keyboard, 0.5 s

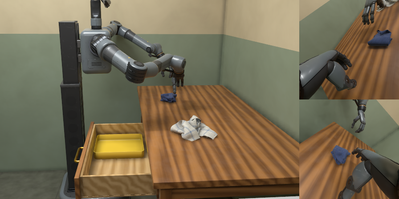R 164 472 1775, 0 100 1, 14 -1 99, 96, tips 17 -37 106, 32 130 106, 6 131 108, -20 130 104. L 132 455 2151, 2 100 -1, -85 2 53, 42, tips 17 -18 124, 26 -76 125, 6 -77 125, -15 -76 121. Base. Camera 1376, 0 29 96, 100 -1 0

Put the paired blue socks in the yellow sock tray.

R> a32 f20 w97 k1
